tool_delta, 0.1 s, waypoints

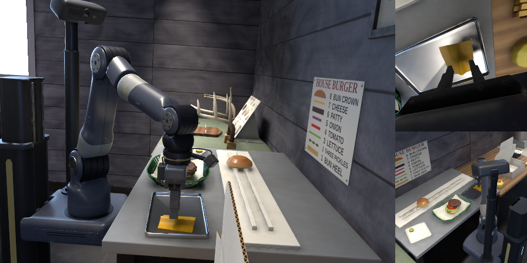R -34 348 754, 0 100 0, -2 0 -100, 40. Base. Camera 391, 1 19 98, 100 -6 0

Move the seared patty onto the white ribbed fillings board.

R500500518500500500525 B500500500
